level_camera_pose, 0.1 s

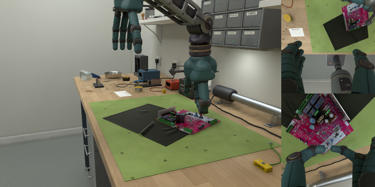R 252 309 891, 9 99 7, 6 -8 100, 17, tips 0 -24 208, 37 164 207, 0 21 210, -37 164 206. L -51 52 1027, 0 100 0, 34 0 -94, 202, tips 0 120 232, 37 -117 234, 0 -117 234, -37 -117 234. Camera 353, 0 26 97, 100 0 0
R563577473509599507506492600017t500500500i500500500m500500500r500500500 L487513507500600500534500406202t500500500i500500500m500500500r500500500

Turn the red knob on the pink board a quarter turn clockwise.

R564579473511599508505491599016
